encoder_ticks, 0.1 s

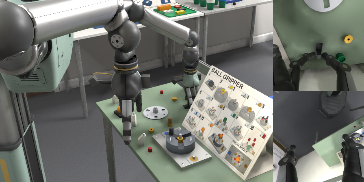R joints 152 61 -131 138 -81 29 69, 361 -302 395, 0 0 -100, 0 100 0, 126, tips 0 -75 145, 23 74 147, 0 74 147, -23 74 147. L joints 75 43 -106 56 -62 5 31, 587 438 46, 0 1 -100, -27 96 1, 17, tips 0 19 145, 23 -103 129, 0 -16 147, -23 -102 129. Torso joints 810. Base. Camera 440 -1092 897, -6 88 -46, 100 5 -4
3774,2746,556,3621,1125,2376,2832,126,0,-75,145,23,74,147,0,74,147,-23,74,147,2900,2542,846,2680,1340,2101,2400,17,0,19,145,23,-103,129,0,-16,147,-23,-102,129,810,0,0,2048

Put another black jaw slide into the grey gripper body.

3774,2746,556,3621,1125,2376,2832,126,0,-75,145,23,74,147,0,74,147,-23,74,147,2900,2541,846,2679,1340,2102,2399,8,0,14,145,23,-103,129,0,-10,147,-23,-102,130,810,0,0,2048
